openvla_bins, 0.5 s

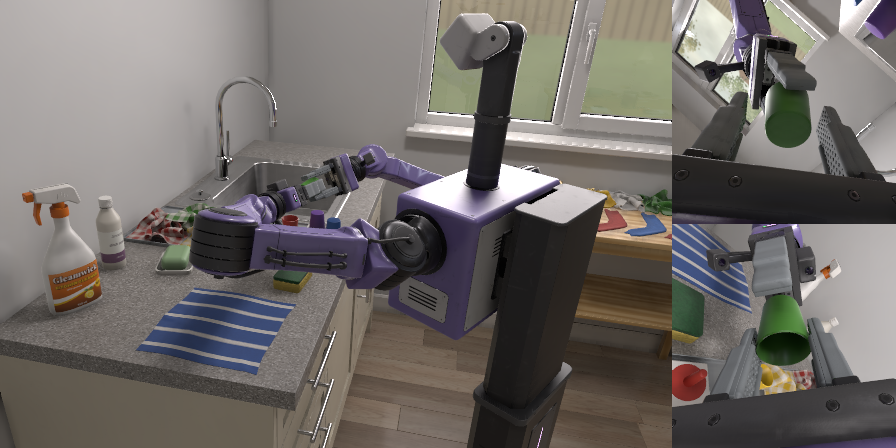R -59 -89 1315, -74 37 -56, -35 -93 -15, 44. L -68 -83 1291, 55 -32 77, -76 18 62, 66. Base. Camera 1555, 4 -91 -41

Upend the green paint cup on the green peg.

128 128 128 128 128 128 112 128 128 128 128 128 128 162 128 128 128
